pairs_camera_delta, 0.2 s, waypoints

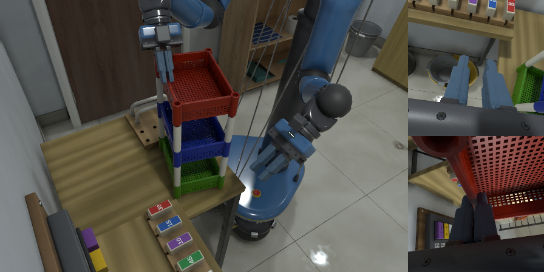R -90 -141 768, 15 98 13, 95 -18 26, 6. L 129 81 725, -69 71 15, -53 -63 56, 21. Base. Camera 1582, 6 -69 -72

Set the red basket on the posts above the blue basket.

R: position x=+0 y=+6 z=+6 rotation rx=+0.0 ry=+0.0 rz=+0.0 grip=-6 | L: position x=+0 y=+0 z=+0 | base forward=+0 left=+0 turn_left=+0.0
